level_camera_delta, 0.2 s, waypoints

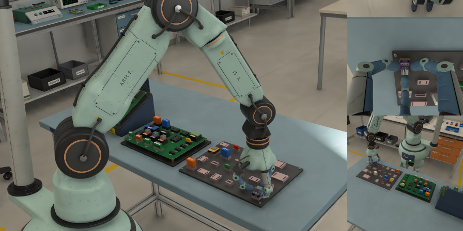R 170 721 994, 0 100 0, -27 0 96, 27, tips 0 -21 132, 18 11 133, -19 11 132. Base. Camera 740, -4 43 90, 100 9 0

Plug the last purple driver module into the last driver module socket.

R500500500501499499489t500506500i495497500m504498500 B501500500
